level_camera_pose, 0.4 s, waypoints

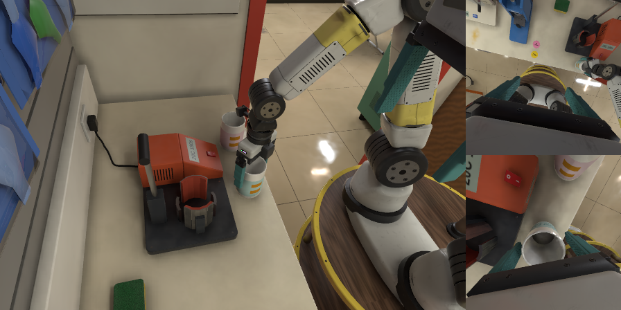R 111 658 543, 0 100 0, 66 0 75, 104. L 244 228 263, 0 100 0, -24 0 97, 110. Camera 739, 6 73 68, 100 -9 0
R528665386500600500566500575104 L561557316500600500476500597110

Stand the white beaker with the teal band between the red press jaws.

R528664386500600500566500575075
